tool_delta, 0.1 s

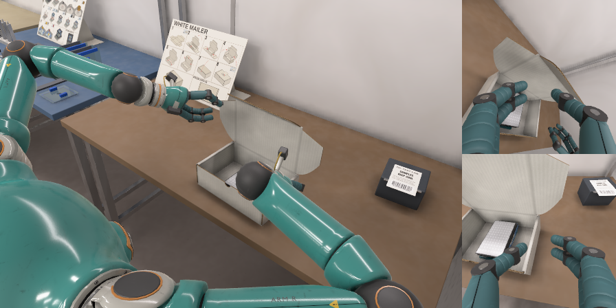R 135 580 638, 37 65 67, 87 1 -49, 37, tips 0 -27 145, 12 27 147, -12 27 147. L -45 475 830, 85 42 33, 52 -78 -35, 37, tips 0 28 145, 12 -26 147, -12 -27 147. Base. Camera 1577, 1 60 80, 100 -1 0

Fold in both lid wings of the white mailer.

R516518489515506488501t500500500i500501500m500500500 L509477495497494518500t500500500i500500500m500500500 B500500500
